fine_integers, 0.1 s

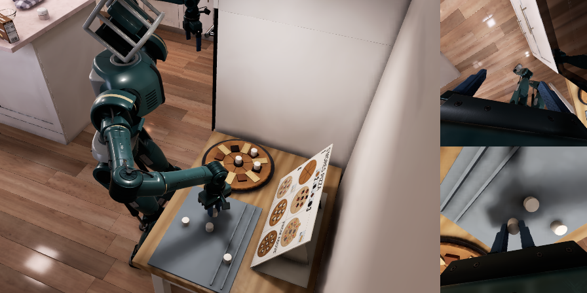R 401 -367 49, -1 0 -100, -73 -68 1, 23. L 221 444 264, 1 0 -100, 52 -85 0, 110. Base. Camera 459 -1181 1176, -4 71 -70, 100 8 3
40080,-36695,4912,28715,-12538,-182,2310,22081,44354,26436,-30225,-8546,-112,11000,0,0,0

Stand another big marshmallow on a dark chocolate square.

40405,-34822,6912,28724,-12536,-187,1910,22050,44375,26437,-30225,-8547,-113,11000,-6,-18,-1
